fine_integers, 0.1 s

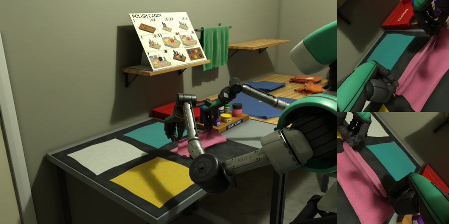R 628 -104 873, 1 0 -100, 95 32 1, 0, tips 17 47 121, 24 57 126, 4 56 125, -12 50 121, -28 52 110. L 639 95 873, 2 -1 -100, -90 44 -2, 0, tips 15 -51 120, 22 -55 125, 5 -54 123, -12 -51 122, -28 -54 109. Base. Camera -150 973 1365, 66 -69 -30, -73 -69 -3
62795,-10382,87259,18246,25439,101,0,1675,4734,12137,2368,5695,12615,431,5580,12536,-1231,5009,12147,-2790,5193,10951,63910,9546,87303,-16528,26543,-277,0,1499,-5093,11998,2211,-5523,12521,453,-5365,12348,-1206,-5052,12173,-2799,-5359,10948,0,0,0

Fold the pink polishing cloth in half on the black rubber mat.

63328,-10380,86820,18243,25435,95,0,1799,6558,11220,2022,3962,11899,431,4893,12176,-1232,5002,12148,-2782,5189,10952,64433,9518,86803,-16526,26541,-262,0,1811,-6554,11228,2013,-4098,11917,443,-5005,12182,-1206,-5104,12173,-2793,-5354,10949,1,-1,1
